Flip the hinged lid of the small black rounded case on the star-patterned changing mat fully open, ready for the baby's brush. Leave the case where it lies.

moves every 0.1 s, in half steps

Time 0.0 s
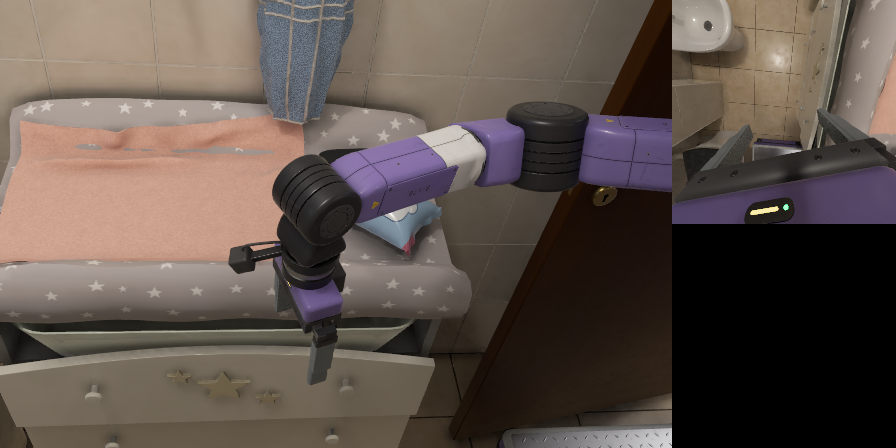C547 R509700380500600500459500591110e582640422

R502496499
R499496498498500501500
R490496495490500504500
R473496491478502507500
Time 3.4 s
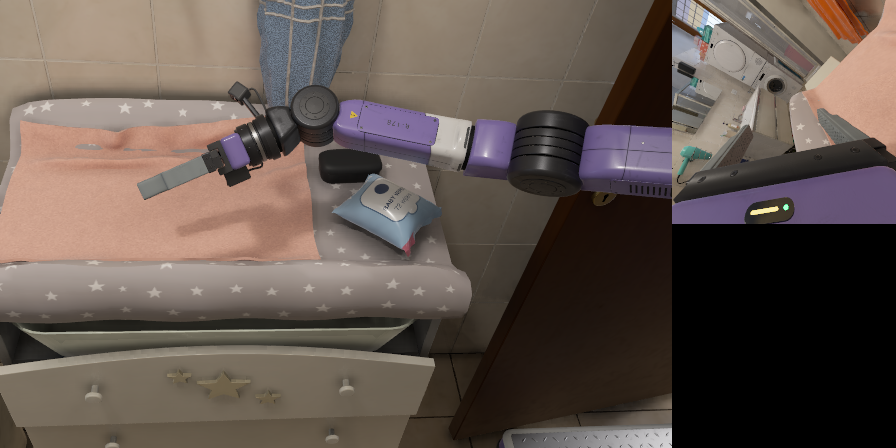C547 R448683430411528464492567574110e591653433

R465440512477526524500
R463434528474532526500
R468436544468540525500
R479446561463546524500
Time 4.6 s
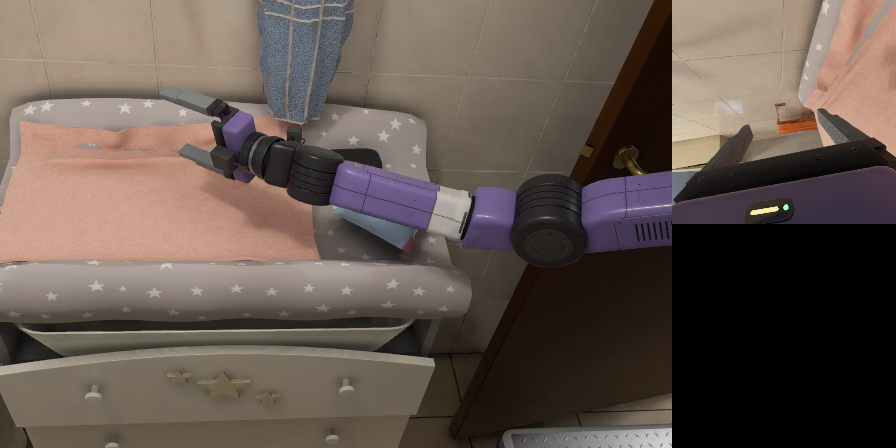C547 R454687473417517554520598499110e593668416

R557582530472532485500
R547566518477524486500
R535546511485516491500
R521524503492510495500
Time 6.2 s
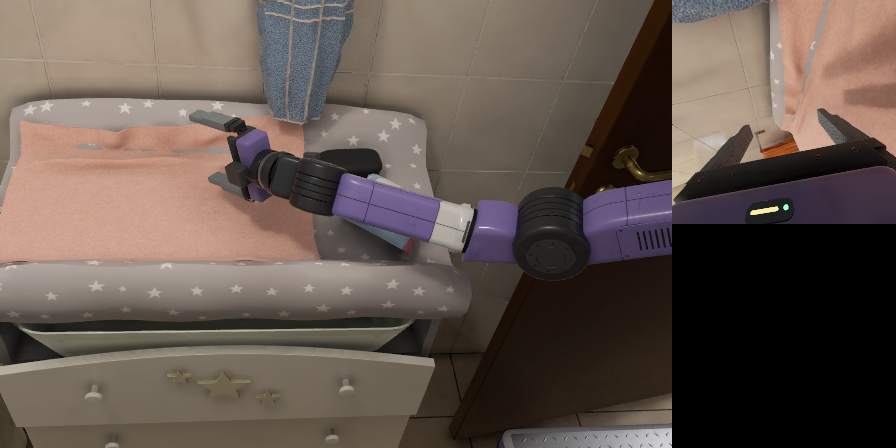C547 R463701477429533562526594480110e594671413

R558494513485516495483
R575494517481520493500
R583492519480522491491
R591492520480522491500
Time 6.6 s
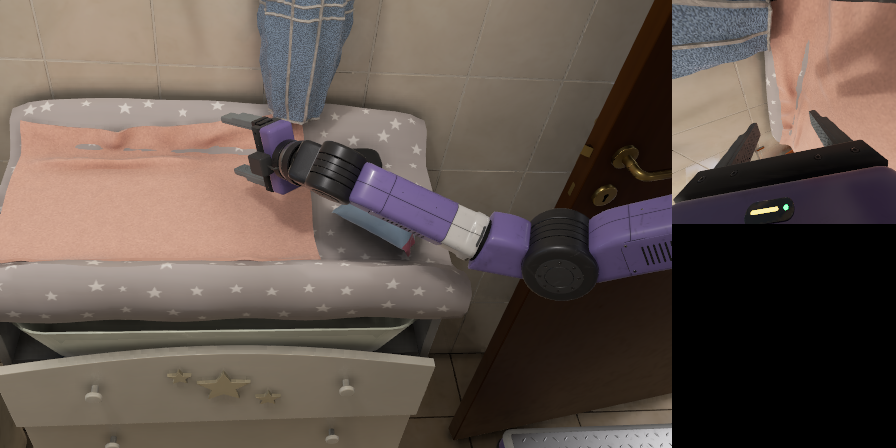C547 R478700480440544566527590465084e600680410

R598496521479524492491e525530484
R600498524477526491500e519522485
R600498524477526491497
R600502524477524491500
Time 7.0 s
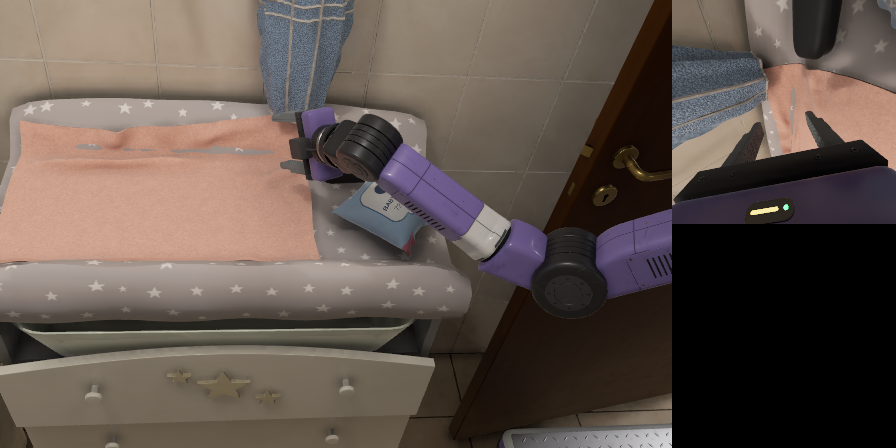C547 R499700485455559567524581446072e605686408

R598506523479524490500
R590512523479524490500
R580516522480524491500
R569522520480522491500
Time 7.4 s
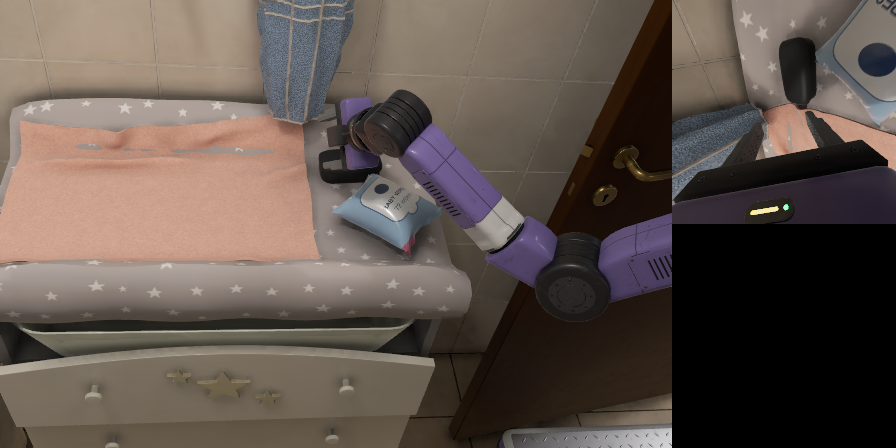C547 R518703489470571563519570431072e608688409

R556524517483520492500
R532514510490512495500
hold
hold
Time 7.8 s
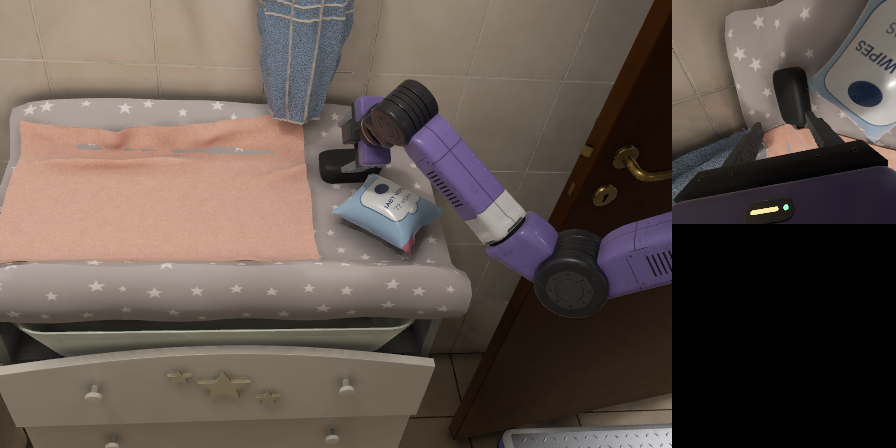C547 R525707491478577559515563424072e607688410

hold
R498522504
R494546509
R493546511
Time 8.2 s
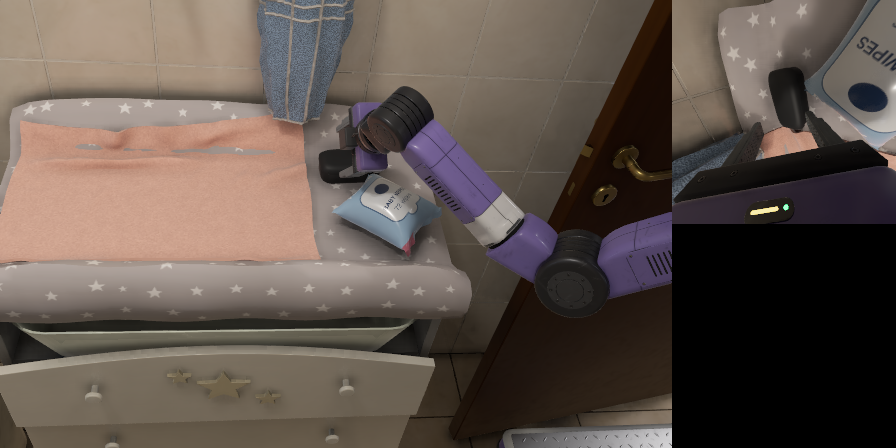C547 R525712493478577559515563424072e608688411

R494532513
R496516512
R498506511
R498498508
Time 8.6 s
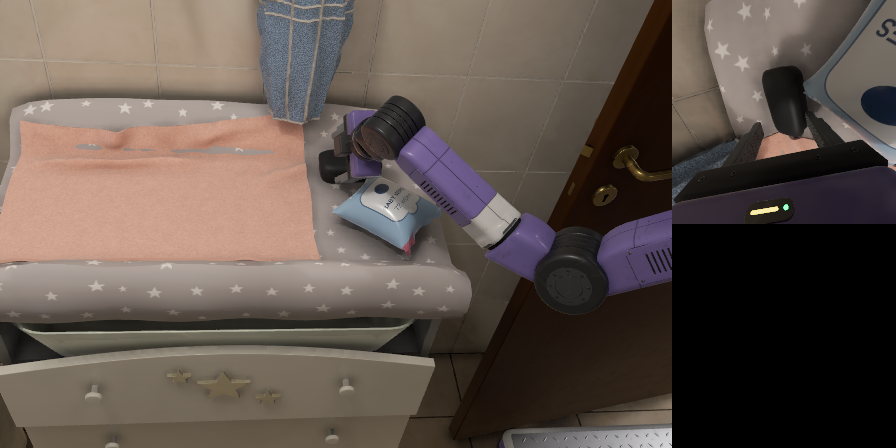C547 R523717495478577560515563424072e608688412

R500496507
R499494503
R500492500
R502488499
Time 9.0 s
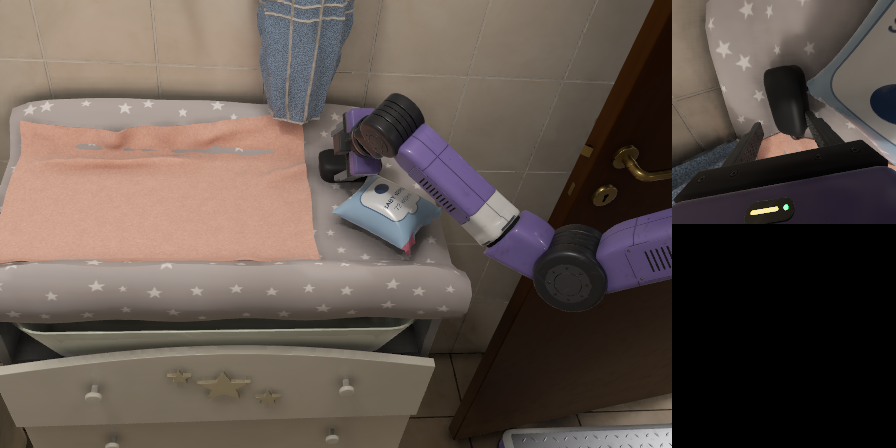C547 R523717496478577559515563424072e608687412

R502486499
R502488499
R501488502
R501488502
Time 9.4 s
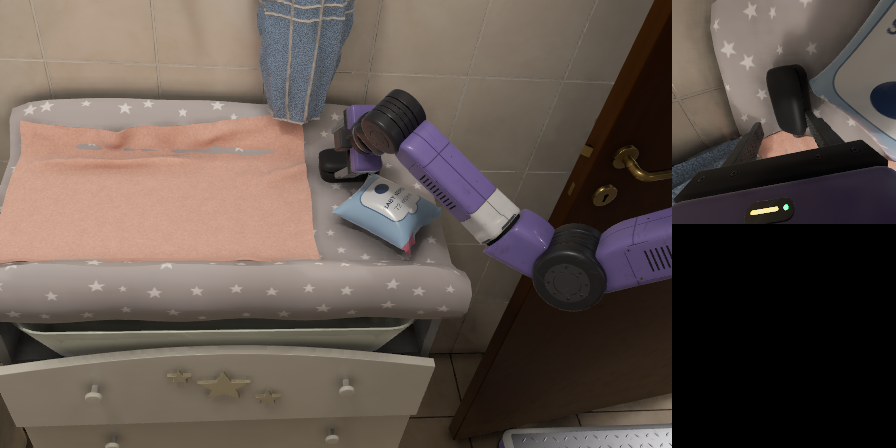C547 R523715496478577559515563424072e607687413

R501488502
R501488502
R501486502
R501488502
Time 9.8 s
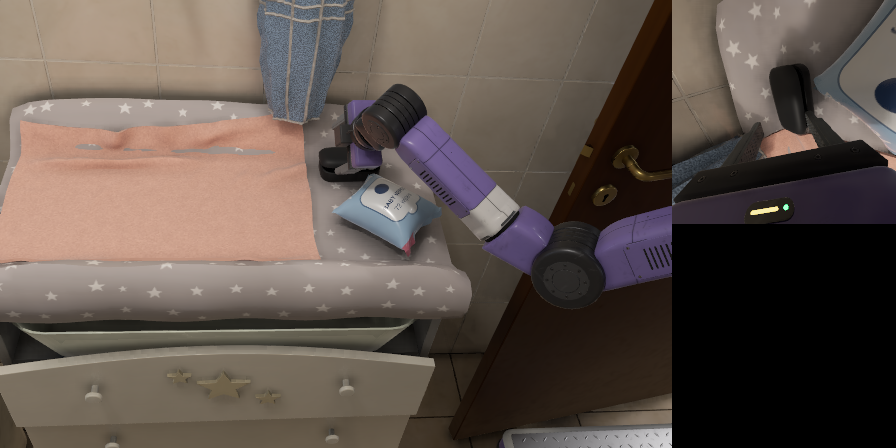C547 R523712497478577559515563424072e607686413

R501490502
R502490503
R502490503
hold
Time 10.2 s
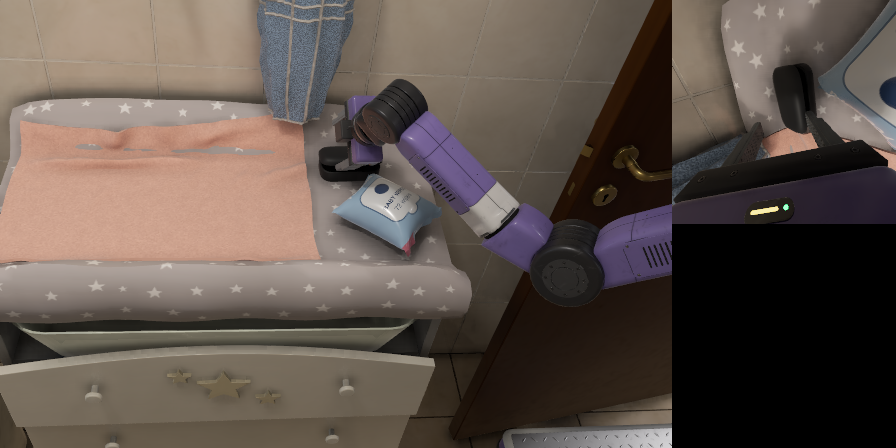C547 R523711497478577559515563424072e606686413

R500496500
hold
hold
R506494491517504504500
R509492485530506507500
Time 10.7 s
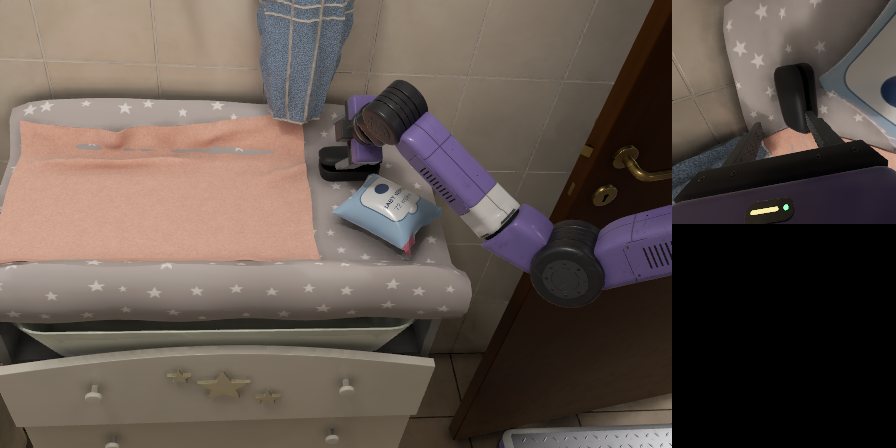C547 R523710497478574563513566426072e607687412

R508496486535504506500
R503500493531502504500
R498506504518500503500
R496508512
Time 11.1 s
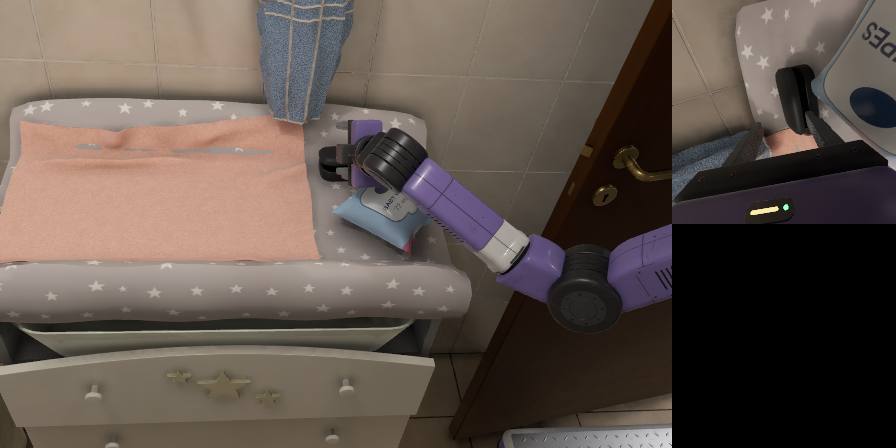C547 R524711496477559577510580441072e614694408

R499504513503500501500
R501498509
R500490507
R500484507
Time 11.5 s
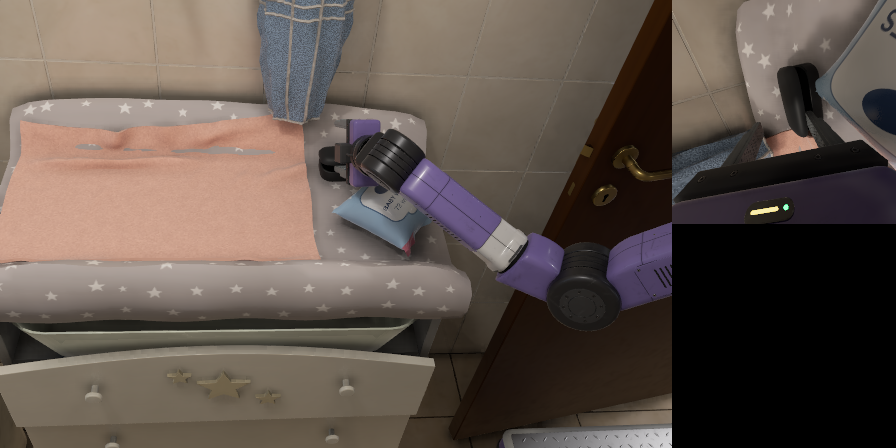C547 R523711498477558578509581442072e613693409

R500480507
R500480507
hold
hold
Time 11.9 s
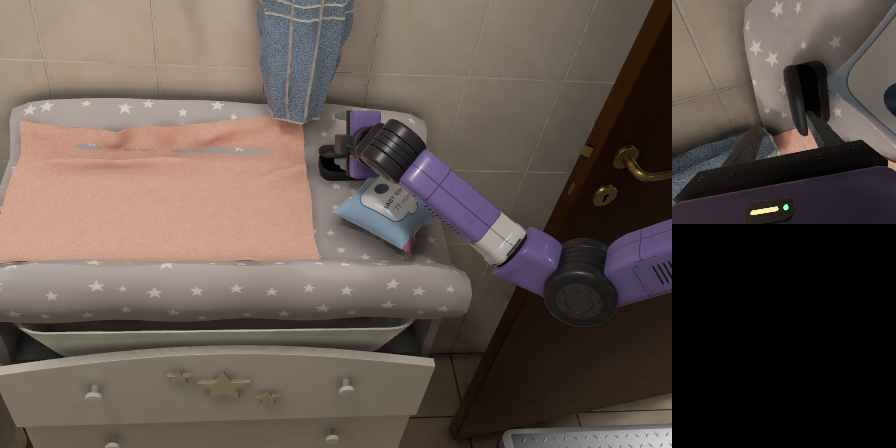C547 R523708499477558578509581442072e612692410

hold
hold
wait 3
R504504502497492507500
R506508506497482514500
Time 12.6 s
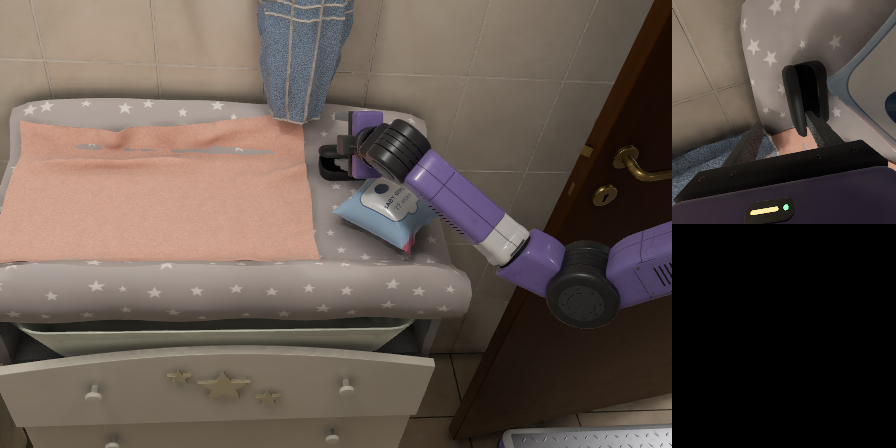C547 R524709500472558576509581442072e614693410

R508508509498478515500
R506504510498478515500
R509504514497478518500
R509504514496480517483
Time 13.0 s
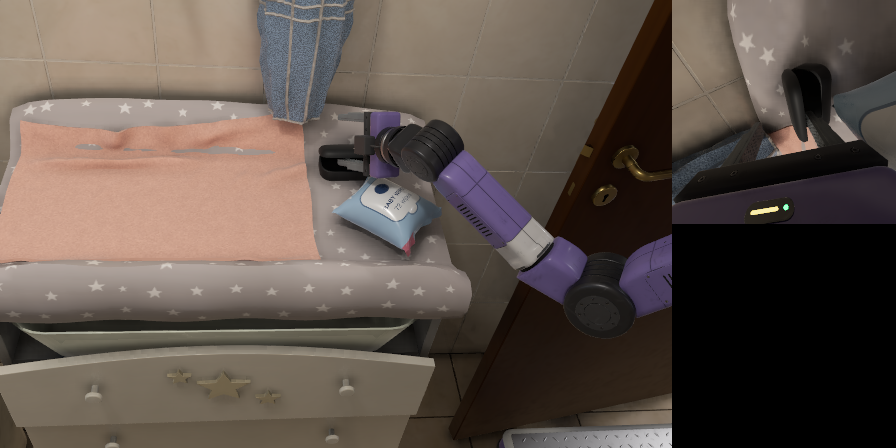C547 R525711502453555569509581442072e624700411

R505500508496486509500
R501498497495494503460
R503508486488500500460
R504516483485500498468
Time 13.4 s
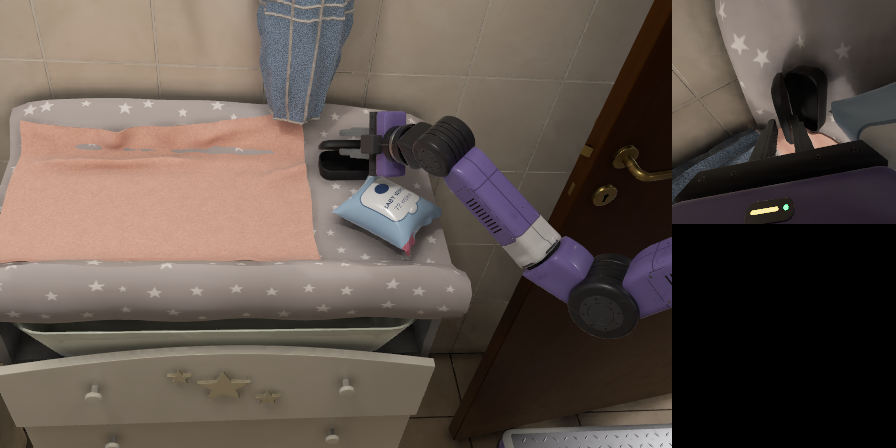C547 R525713501449558563509577437014e626701411

R502510489482500497500
R502500499479500497500
R500496504472500494500
R501496509465500494500
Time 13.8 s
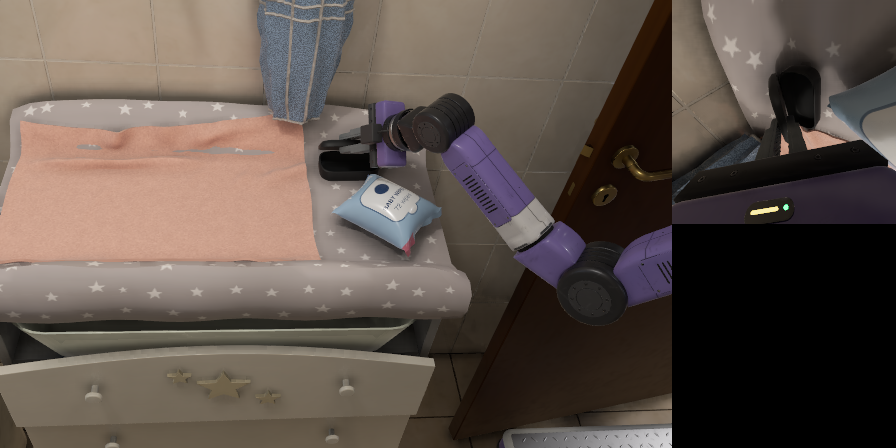C547 R525713501451570552511564424013e622698415

R501496509461500494500
R501496509461500494500
R499496510461500491500e449444539
R499496510461500491500
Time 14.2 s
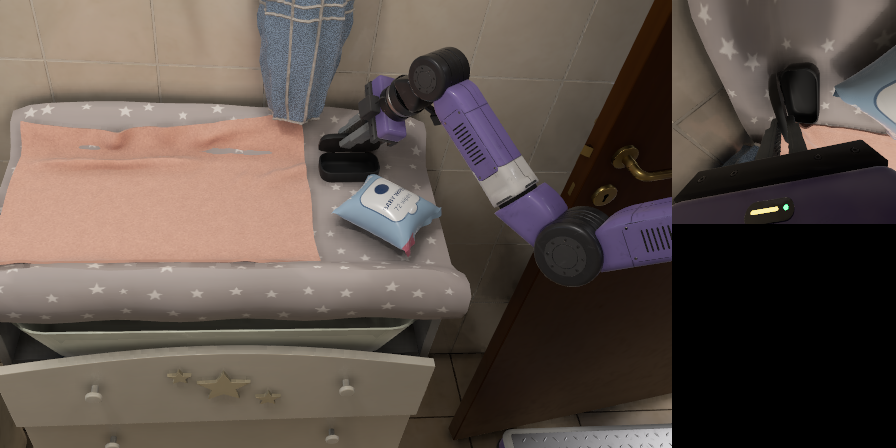C547 R525712503455584530514540409013e611687423

R499496510461500494500
R499498510461500494500
R499498510462500493500
R500498512462500493500
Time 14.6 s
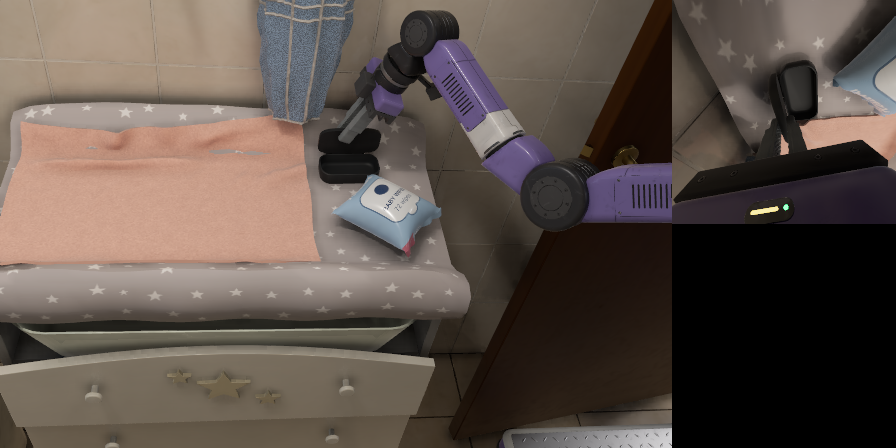C547 R525712506459591504515511402012e604672435

R500500512464500495500
R501500509466502495500
R502498503479500497500
R500496500493500500500
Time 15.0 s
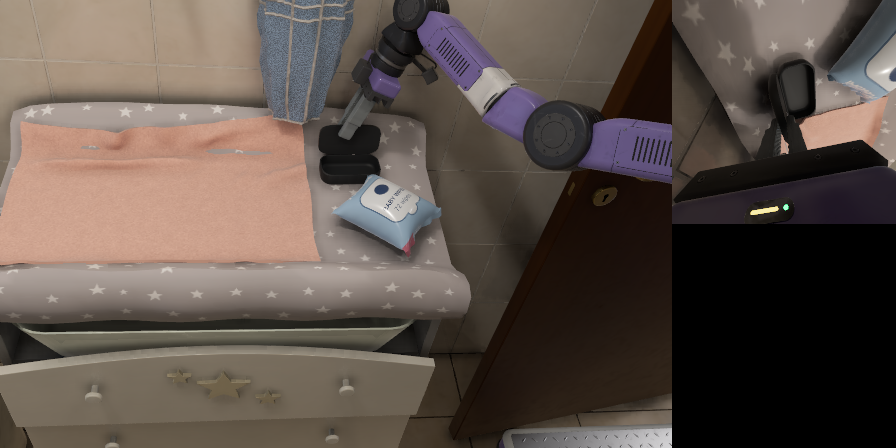C547 R525712507461591485515490402012e602657449

hold
hold
R502498499500500500514
hold
R503498501
